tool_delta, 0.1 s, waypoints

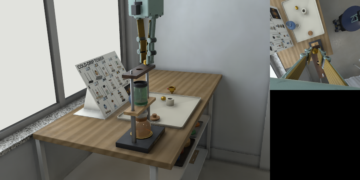R 41 213 1086, 0 100 0, 63 0 -77, 26. Camera 546, -1 31 95, 100 3 0

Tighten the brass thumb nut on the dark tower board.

R500500500500500500510
